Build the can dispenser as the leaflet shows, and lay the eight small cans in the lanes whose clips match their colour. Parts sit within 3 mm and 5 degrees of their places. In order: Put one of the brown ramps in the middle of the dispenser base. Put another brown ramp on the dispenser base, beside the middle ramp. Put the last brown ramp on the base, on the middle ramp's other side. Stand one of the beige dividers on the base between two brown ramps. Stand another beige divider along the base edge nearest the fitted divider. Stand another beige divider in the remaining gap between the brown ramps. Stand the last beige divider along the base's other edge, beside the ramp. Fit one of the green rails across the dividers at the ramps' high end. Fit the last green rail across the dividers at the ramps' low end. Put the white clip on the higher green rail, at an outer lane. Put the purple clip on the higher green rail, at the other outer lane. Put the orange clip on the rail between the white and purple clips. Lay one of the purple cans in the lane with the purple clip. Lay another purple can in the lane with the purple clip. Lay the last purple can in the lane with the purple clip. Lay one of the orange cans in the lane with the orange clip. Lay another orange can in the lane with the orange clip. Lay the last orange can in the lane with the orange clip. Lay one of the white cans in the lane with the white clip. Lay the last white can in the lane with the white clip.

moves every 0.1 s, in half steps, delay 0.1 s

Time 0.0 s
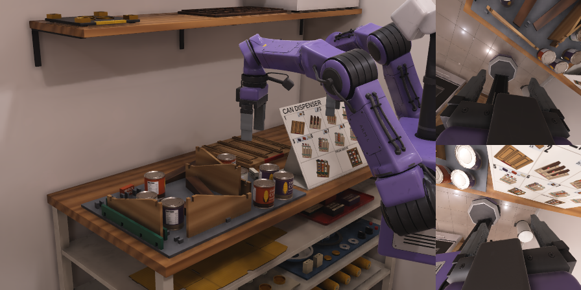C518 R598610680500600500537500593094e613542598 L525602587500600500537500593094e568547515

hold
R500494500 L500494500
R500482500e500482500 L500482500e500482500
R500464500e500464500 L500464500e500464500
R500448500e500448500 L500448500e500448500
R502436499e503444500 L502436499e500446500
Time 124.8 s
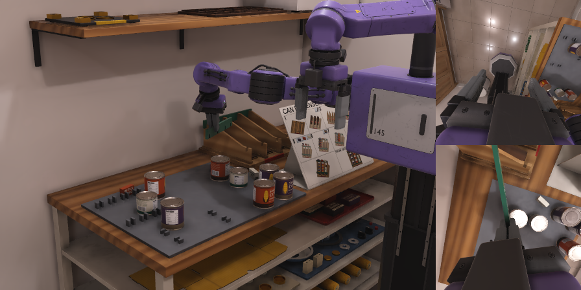C518 R500631698512595529594498467008e534573608 L559578534500600500430500571094e642524544

R605500608507534496500e464512565
R608502605507532496500e464516572
R609510604506530498500e465518577
R610522601507528496500e468526583
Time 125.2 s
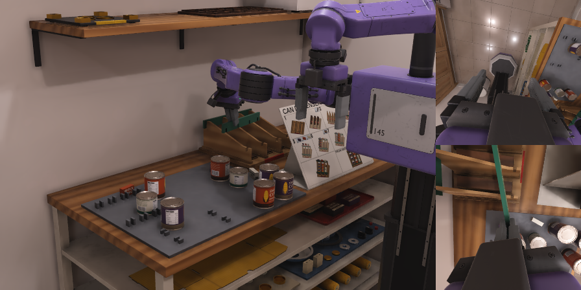C518 R518631717520594529585498448008e527575619 L559578534500600500430500571094e642524544

R602542592507526496500e473528583
R590560581506522498500e478538576
R566578559506518498500
R544582539504514499500
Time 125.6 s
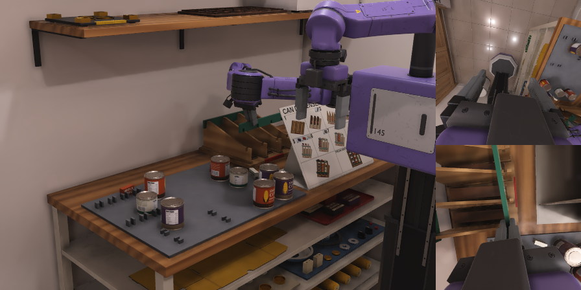C518 R536637733526592528576499435008e522579634 L559578534500600500430500571094e642524544

R520574517504508499500
R507552505503506500500
R499528498
hold
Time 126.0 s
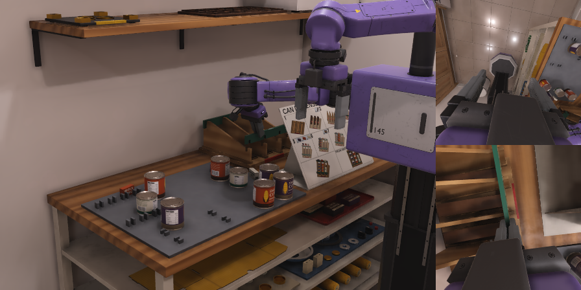C518 R542650739529592528571500429008e521585641 L559578534500600500430500571094e642523544

hold
hold
R497500500502498499500
R494502500
R494508500
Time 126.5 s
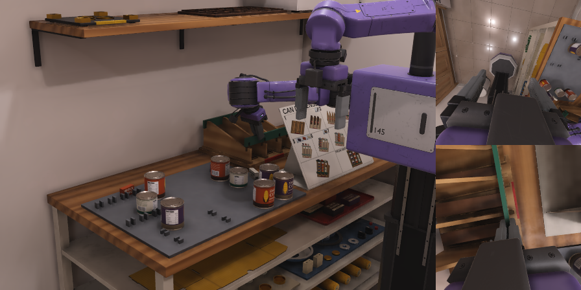C518 R542652738529592528570500429008e521585641 L559578534500600500430500571094e642523544

R497516500
R498524501e500512503
R500528500e500516500
R500528500e501520504
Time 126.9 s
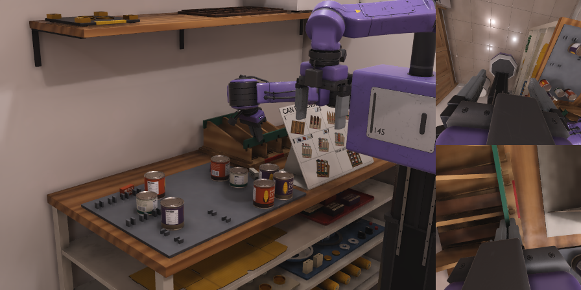C518 R541654738529591529571500429008e521586641 L559578534500600500430500571094e642523544

R500526500
R500524500
R502524499
R502514499
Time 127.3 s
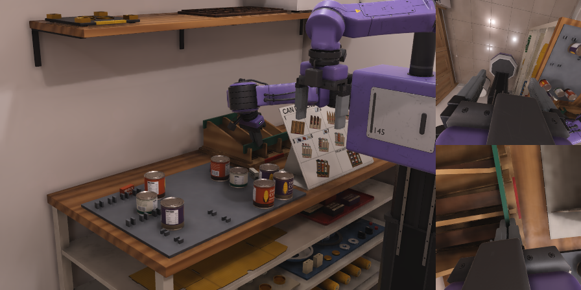C518 R541659738529591529571500430008e521589641 L559578534500600500430500571094e642523544

hold
R500502500
hold
hold
R500502500500500500511
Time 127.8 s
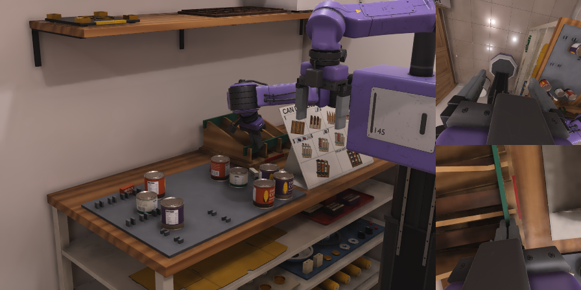C518 R541661738529591529571500429008e521589641 L559578534500600500430500571094e642523544

hold
R500502500
hold
hold
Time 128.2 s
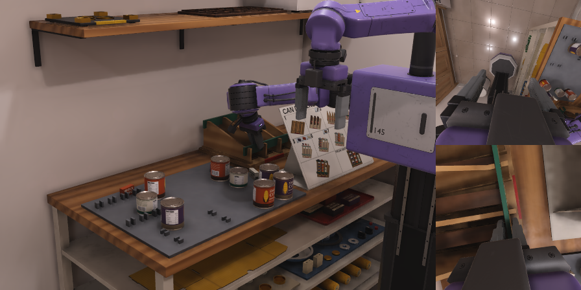C518 R541661738529591529571500429019e521589641 L559578534500600500430500571094e642523544

R500496500
R500484500
R500462500
R501438502
R503418503e499474493
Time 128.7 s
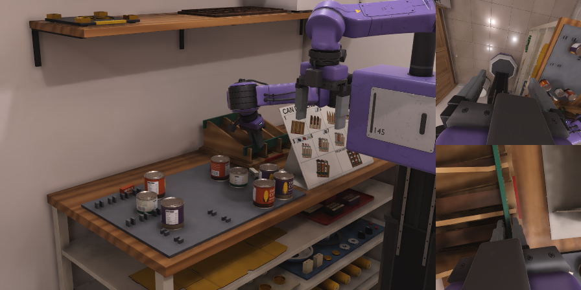C518 R541659738529591529571500430019e521588641 L559578534500600500430500571094e642523544

R502416499e499474490
R499424490500498500500e503476482
R496444464e506478458
R489468428500502500500e516484429 Le500496500
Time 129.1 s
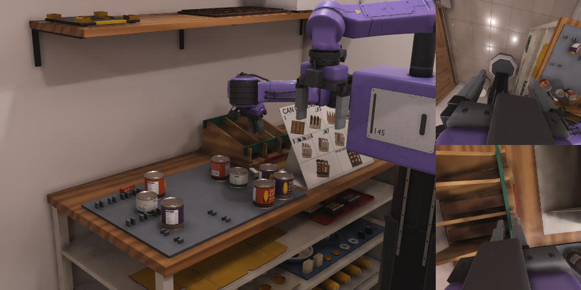C518 R541645738528591529571500430019e521583639 L559578534500600500430500571094e642523545

R485486392498518501540e523486407
R484498367497542500540e532478402 Le500506500
R485500355497562500540e536468409
R485500353499568498511e541462418
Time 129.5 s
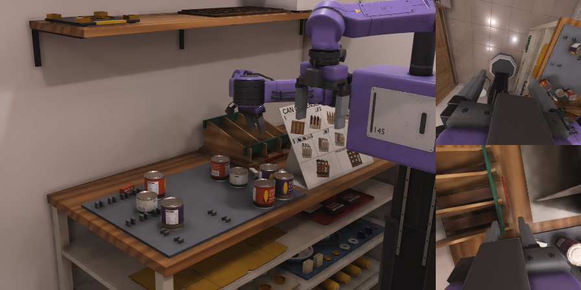C518 R539641723530592526565501424057e525580625 L559578534500600500430500571094e642523545

R485500365500556497500e545464420
R485504384e547474426
R490518411e540490439
R494536440e526504462
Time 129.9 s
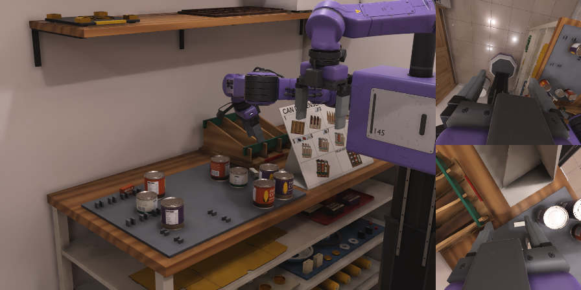C518 R536641699538591515536501407068e532575610 L559578534500600500430500571094e642523545

R496560467e508518485
R497578490e494530502
R497578500e489536509
R500564503
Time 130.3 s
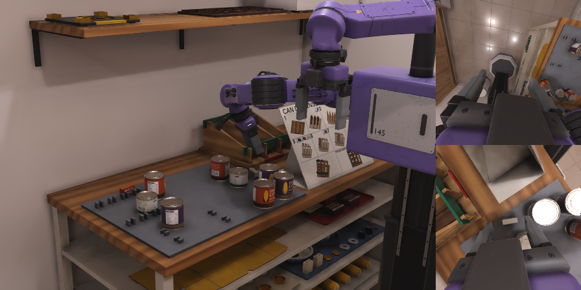C518 R535649691538591515535500406068e535577605 L559578534500600500430500571094e642524545

R501540502
R502520499
hold
hold
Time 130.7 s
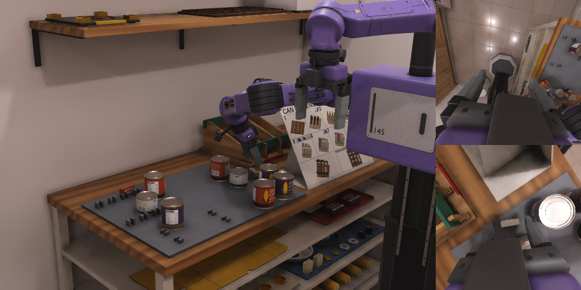C518 R535658692538591514535500406068e534581607 L559578534500600500430500571094e642523544

hold
hold
R500526500
R500550500500498500500e495528510
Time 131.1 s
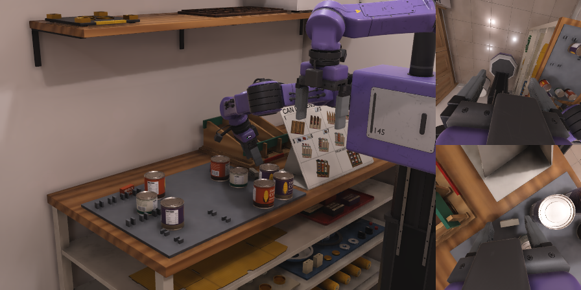C518 R535658691538591514535500406068e534581607 L559578534500600500430500571094e642523544

R500562500e495536507
R498554501
R500534500
hold
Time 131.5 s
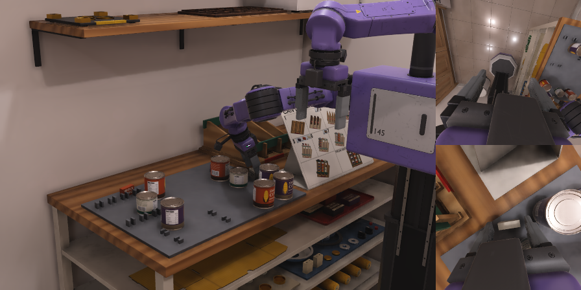C518 R535667691538591515536500407068e533586608 L559578534500600500430500571094e642524545

hold
hold
R500498500500500500460
R500500500500500500460
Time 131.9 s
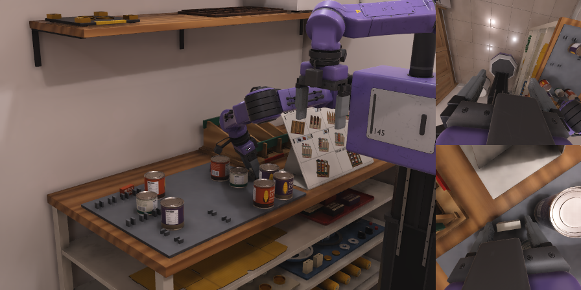C518 R535669691538591515536500407068e533587608 L559578534500600500430500571094e642524545

R500500500500500500460
R500500500500500500490
R500500500498500501490
R500500500500500500490
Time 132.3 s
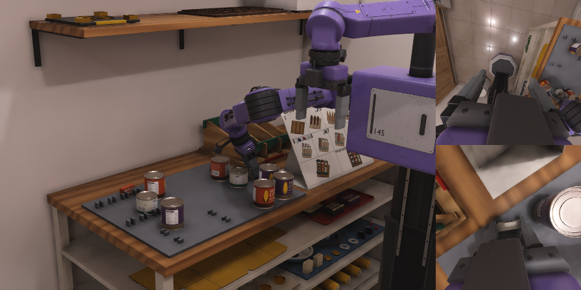C518 R535669691538591515536500407049e533587608 L559578534500600500430500571094e642524545

hold
hold
hold
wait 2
R500474500498498501500
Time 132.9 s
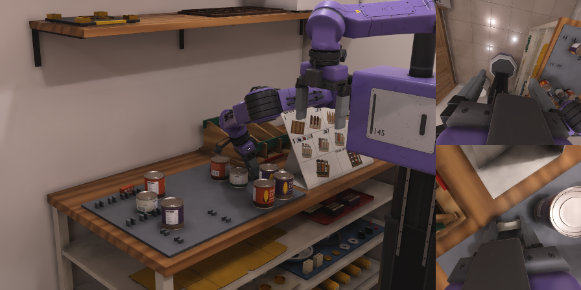C518 R535669691538591515536500407049e533587608 L559578534500600500430500571094e642524545

R501446502498496501500e505474488
R499408508495486504500e510458487
R500388518494474505500e509452492
R498380538490462506500e500450506
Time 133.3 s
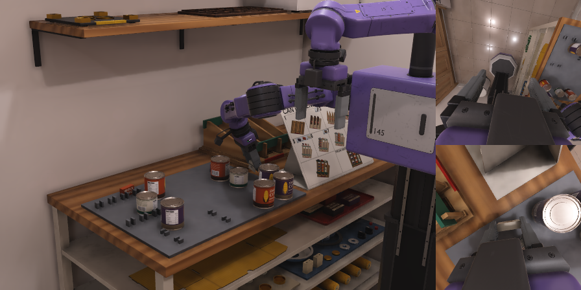C518 R534659692536592515541499409049e534583607 L559578534500600500430500571094e642523545

R497386561488454508500e486454527
R496400590488448508500e469466556
R494416613489442509500e458472580
R492436630491436511500e454478600
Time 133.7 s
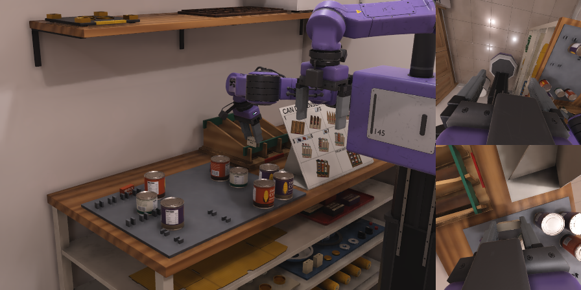C518 R534640703527595517564496424049e532575610 L559578534500600500430500571094e642524545

R492450638493430511500e457480613
R493466643495426510500e462486622
R494476644498424510500e470490628
R493488646501424510500e479496633
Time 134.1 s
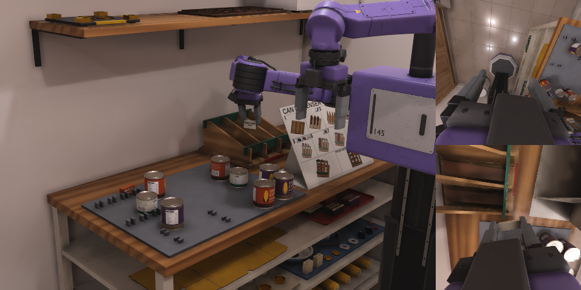C518 R532631727513597520590497456049e524571629 L559578534500600500430500571094e642524544

R491494647503422510500e491498634
R491498647508422509500e501504633
R490498645511424509500e512504634
R491500647512426508500e522512634
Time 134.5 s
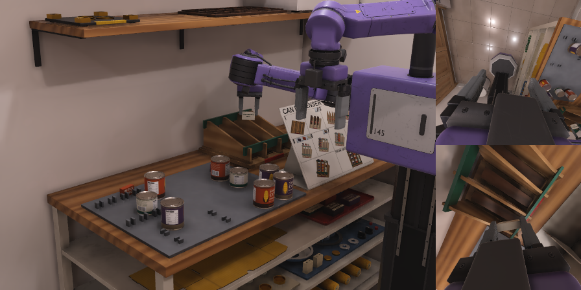C518 R531630752498597524600502501049e522570653 L559578534500600500430500571094e642524544

R491500647512428508500e534516636
R491498647515432508500e546522637
R493498646516438507500e556532631
R493498643518444506500
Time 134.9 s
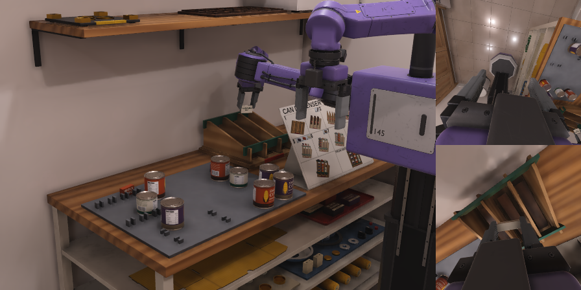C518 R529630777483595526590505543049e527572677 L559578534500600500430500571094e642524544

R493500637518452506500
R493506616515462505500
R497514592511474504500
R498522559508482504500
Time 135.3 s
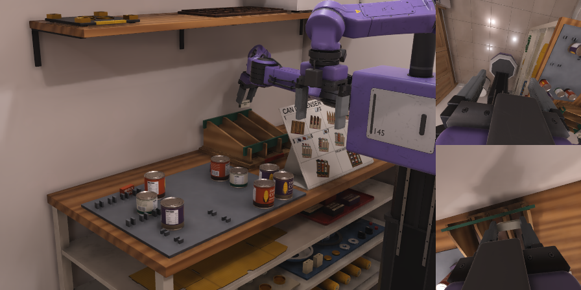C518 R528630799474592528575502566049e540580698 L559578534500600500430500571094e642524544

R499526535505490503500
R497518515
R498510504501498502500
hold
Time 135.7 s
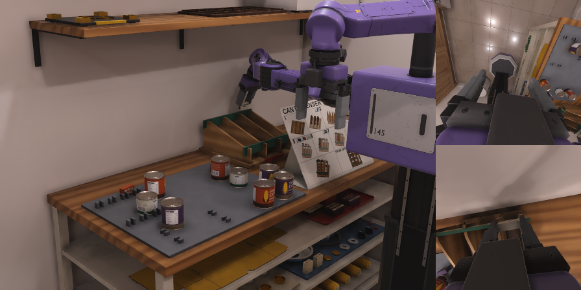C518 R527634806471591528571501571049e549584706 L559578534500600500430500571094e642524544

hold
hold
R498500501
R498502501503500500500
R498508501
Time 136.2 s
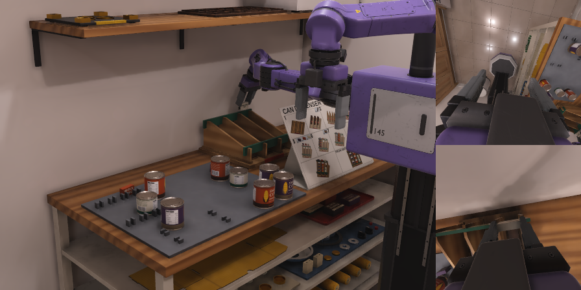C518 R527635806471591528571501571049e549584706 L559578534500600500430500571094e642524545

R499514498
R500518500
R500520500
R500520500
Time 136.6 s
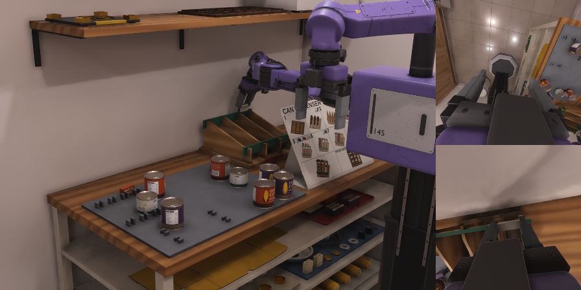C518 R527637806470591530570500571049e548584706 L559578534500600500430500571094e642524545

R502518499
R502512499
hold
R500502500
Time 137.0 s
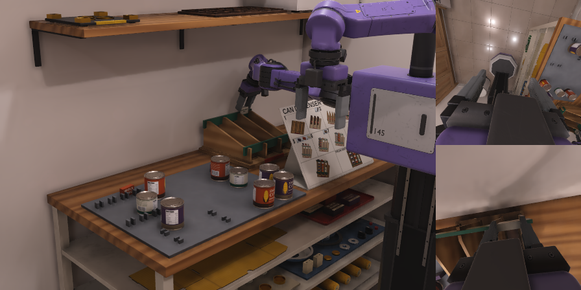C518 R527640806470591530570500571049e548585706 L559578534500600500430500571094e642524545

hold
hold
R500502500499500498511
hold
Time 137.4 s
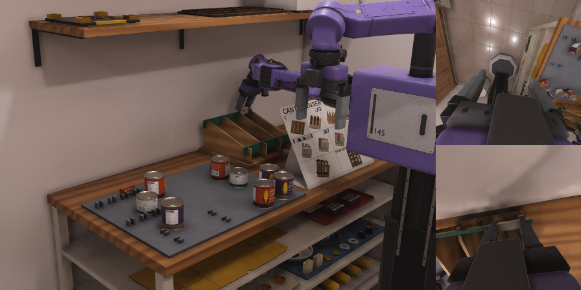C518 R527640806470591530570500571049e548585706 L559578534500600500430500571094e642524545

hold
hold
hold
hold
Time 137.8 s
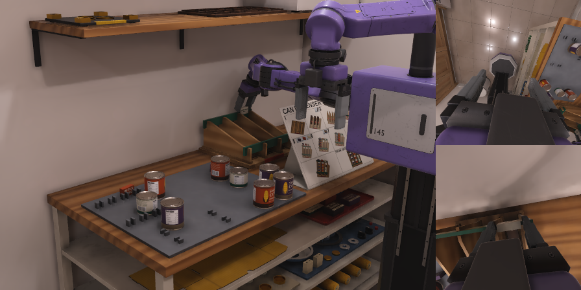C518 R527640806471591529571500571060e549585706 L559578534500600500430500571094e642524545

R500492500
R500476500
R499456496498502501500
R491452471494506502500
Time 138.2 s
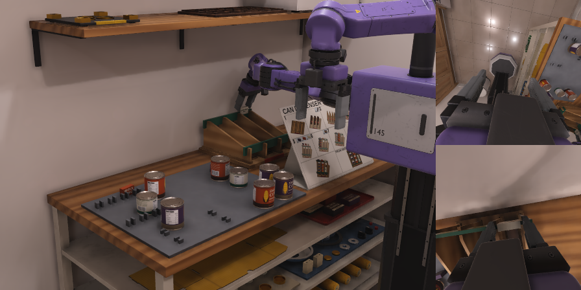C518 R527638806471591529571500571060e549585706 L559578534500600500430500571094e642524545

R481458437490514503474
R467476397483524504500
R460490366477534504500
R455500349470542505500
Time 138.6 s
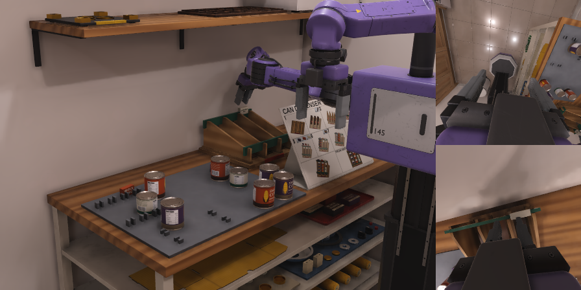C518 R524631795471592526577506563034e541580699 L559578534500600500430500571094e642524545

R456504343466548503500
R457504345462552501500
R457502345460556500500
R457500345459558498500
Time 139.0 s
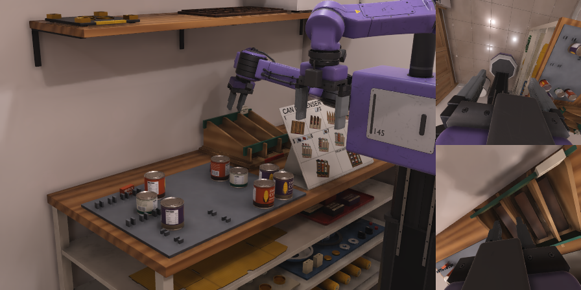C518 R516632768475596516591518537034e528571679 L559578534500600500430500571094e642524545

R456502343459560495500e483458399
R456506343461562491500e489464404
R456514346463562490500e496466406
R458526349466558487500e501470412
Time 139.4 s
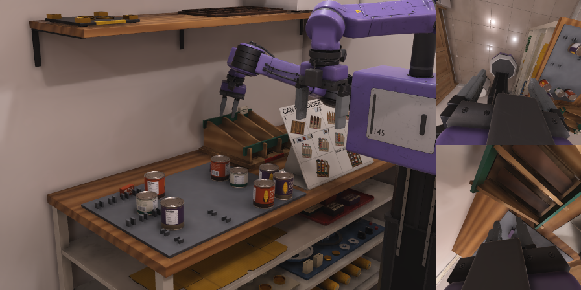C518 R508632742481598502598519497034e524563661 L559578534500600500430500571094e642524545

R459542353467556489500e504480421
R463568366471552488500e501498436
R468590385474546488500e498512457
R478602419480536488500e493526485
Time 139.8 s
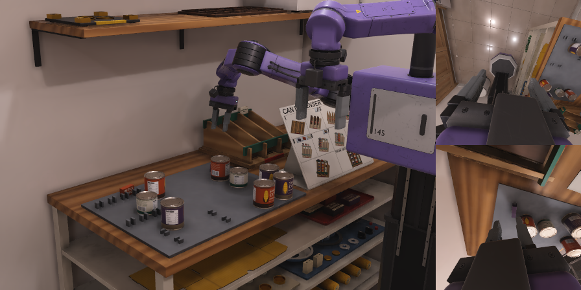C518 R501641717485598490592510462034e525560646 L559578534500600500430500571094e642524545

R488600452484528490500e490532506
R495580478489518493500e490530516
R501556492495512497500
R500530497
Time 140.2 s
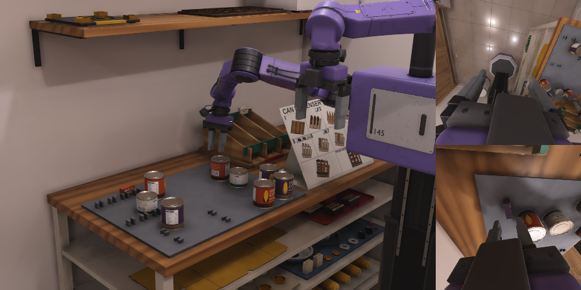C518 R499657709489598483585500447034e523565645 L559578534500600500430500571094e642524545

hold
R502502499500500500500
hold
hold
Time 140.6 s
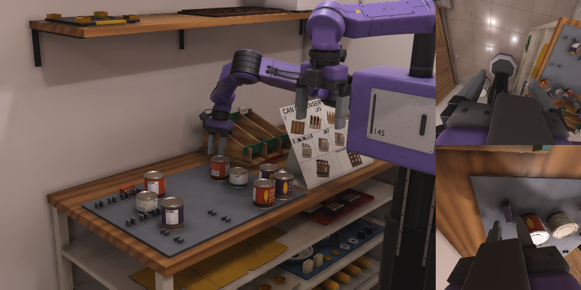C518 R499660708489598482584500446034e523566646 L559578534500600500430500571094e642524545

R498516501
R497534500500502500500
R499550498
R499554498e493532511
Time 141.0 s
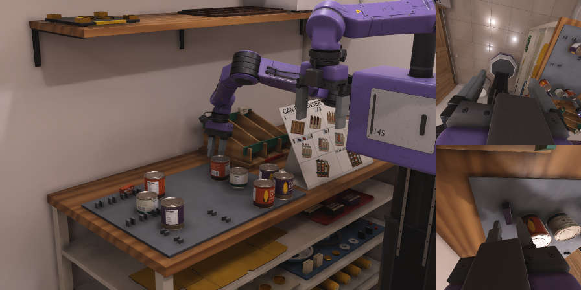C518 R499663708489598482584500446034e522567647 L559578534500600500430500571094e642524545

R502548499
R500536500
R500518500
hold
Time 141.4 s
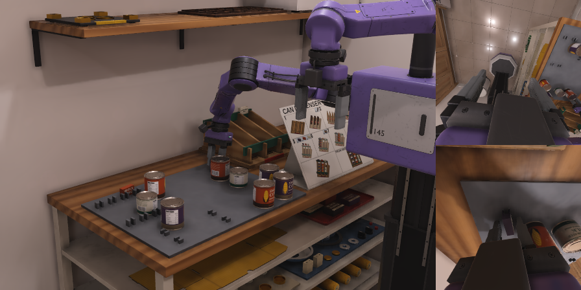C518 R499671708489598482584499445034e521572649 L559578534500600500430500571094e642524545

hold
hold
R500500500500500500466
hold
hold
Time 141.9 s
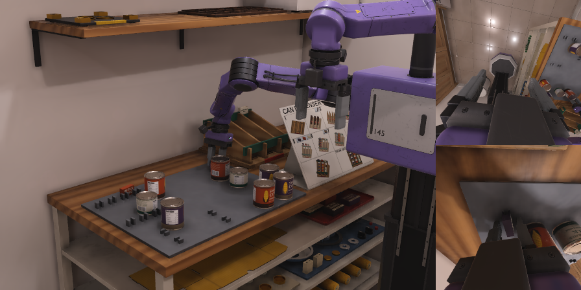C518 R499671708489598482584500445033e521573649 L559578534500600500430500571094e642524545

hold
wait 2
R502472499
R502442499
R499400498e511450472
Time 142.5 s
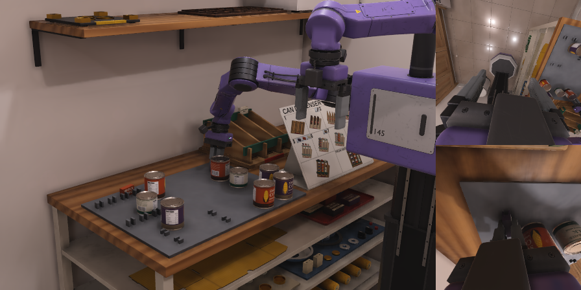C518 R499671708489598482584500445015e521572649 L559578534500600500430500571094e642524545

R500376497e515440471
R501370502499504498500e518440474
R501380507499502498500e518444487
R501404523503480500500e513464500
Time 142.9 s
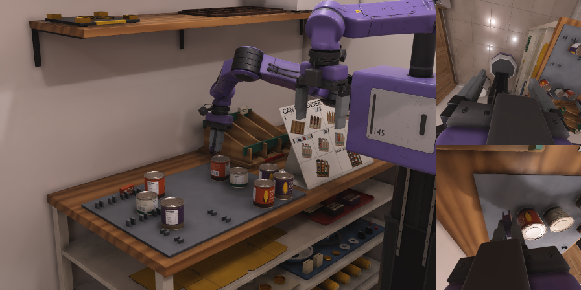C518 R499652708489598483583500445015e524562644 L559578534500600500430500571094e642524545

R500426540510454505500e506482510
R500450555515432505500e498502523
R499464561518422506500e495510528
R499476561517418504500e493518529
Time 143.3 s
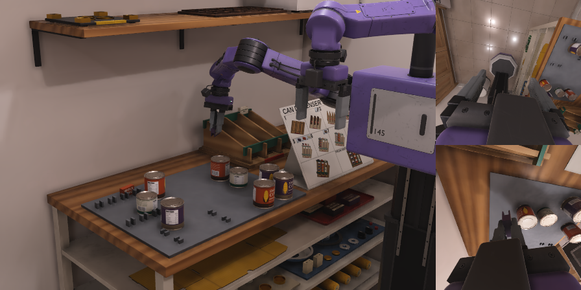C518 R499637714490598485593504463015e525558645 L559578534500600500430500571094e642524545

R500482558517418504500e493518529
R500486555515418503500e492524528
R498490554517420501500
R500494552516420500500
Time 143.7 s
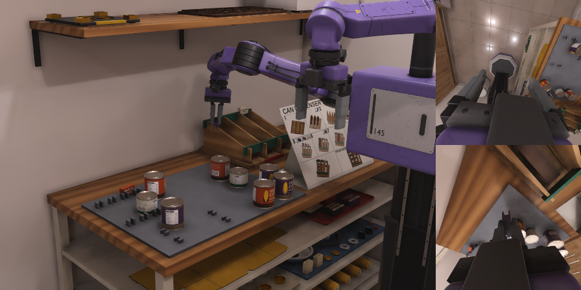C518 R499633724494599491599507513015e524561650 L559578534500600500430500571094e642524545

R499496551514418498500
R500496550513418497500e495526528
R500496550512418495500e495530528
R500498550512418495500
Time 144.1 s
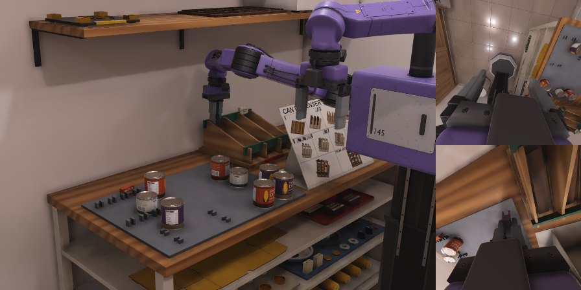C518 R498633733498600497581503559015e523565655 L559578534500600500430500571094e642524544

R500500550510418494500
R500500550510418494500
R500500550511420491500e499528530
R502498551509420489500
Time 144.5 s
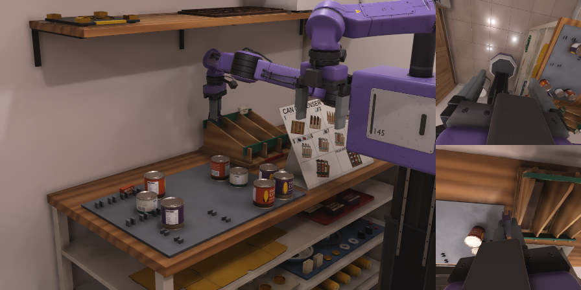C518 R498632742501600503543497590015e523569661 L559578534500600500430500571094e642524544

R502500551508420488500
R501498554507418486500
R500500555507418486500
R501498560505418485500e510526546
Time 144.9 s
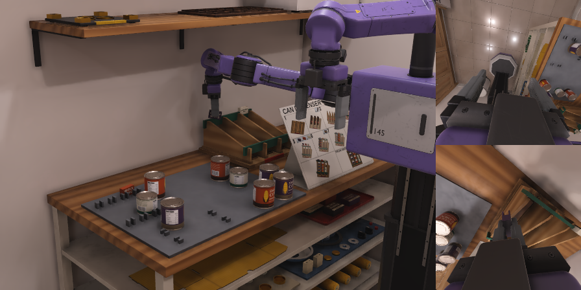C518 R498632751505599509495491599015e524573667 L559578534500600500430500571094e642524544

R499498564505418485500
R500498571504420483500
R500500574504424483500
R498502575502448487500
